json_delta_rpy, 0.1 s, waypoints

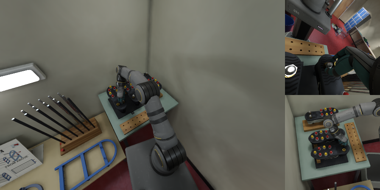R 473 134 938, 1 0 -100, -86 50 -1, 13, tips 13 21 105, 13 58 106, 5 36 62. Base. Camera 15 134 1490, 63 -21 -75, -32 -95 0

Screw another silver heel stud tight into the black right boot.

{"arm": {"position": {"x": -0.5, "y": 0.6, "z": 0.2}, "rotation": {"roll": -0.1, "pitch": 0.1, "yaw": 20.3}, "grip": 0.05, "thumb": {"thumb_x": 0.1, "thumb_y": 6.6, "thumb_z": 0.1}, "index": {"index_x": 0.0, "index_y": -6.0, "index_z": 0.0}, "middle": {"middle_x": -0.3, "middle_y": 1.0, "middle_z": -1.4}}}
